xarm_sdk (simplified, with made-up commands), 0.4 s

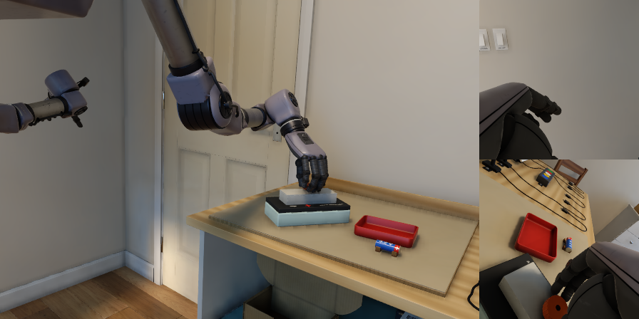R 479 -449 904, 1 1 -100, -50 -86 -1, 34, tips 15 22 125, 23 72 126, 5 72 126, -13 72 122, -33 72 110. L 518 407 1005, 61 15 -78, -8 -97 -24, 96, tips 15 12 123, 26 -105 124, 5 -106 125, -16 -106 122, -40 -102 103. Base. Camera -479 -624 1151, 91 36 -20, 37 -93 5
right.set_servo_cartesian([479.2, -448.6, 903.9, -179.3, -0.2, -30.3])
right.set_gripper_position(304)
right.move_thumb(15.1, 22.2, 124.5)
right.move_index(22.7, 71.7, 125.9)
right.move_middle(5.0, 71.6, 125.7)
right.move_ring(-13.0, 71.6, 122.1)
right.move_little(-33.4, 72.3, 109.8)
left.set_servo_cartesian([517.6, 407.3, 1004.8, -162.6, -35.1, -15.1])
left.set_gripper_position(850)
left.move_thumb(15.0, 12.0, 123.1)
left.move_index(25.9, -105.4, 124.4)
left.move_middle(5.0, -106.2, 125.3)
left.move_ring(-16.1, -106.4, 121.7)
left.move_little(-39.7, -102.0, 103.2)
base.move(0.0, 0.0, 0.0)

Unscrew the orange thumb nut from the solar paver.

right.set_servo_cartesian([479.4, -449.3, 905.2, -180.1, 0.1, -32.7])
right.set_gripper_position(74)
right.move_thumb(15.2, 28.4, 124.5)
right.move_index(21.5, 62.2, 126.0)
right.move_middle(5.0, 62.3, 125.3)
right.move_ring(-11.6, 62.1, 121.6)
right.move_little(-31.7, 64.6, 109.8)
left.set_servo_cartesian([517.3, 407.1, 1004.7, -162.7, -35.1, -15.1])
base.move(0.0, 0.1, 0.0)
